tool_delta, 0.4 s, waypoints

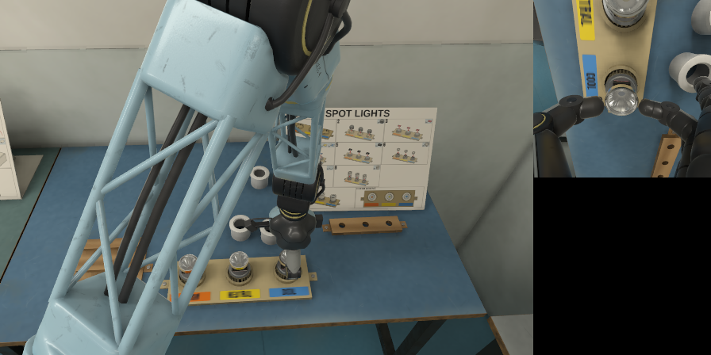R 71 793 494, 1 100 0, -6 0 100, 43, tips 0 -35 158, 30 101 173, 0 31 160, -30 100 174. Base. Camera 873, 2 72 69, 100 -2 0

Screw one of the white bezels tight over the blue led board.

R501500498500500500498t500502500i500520486m500500500r500519488 B500500500
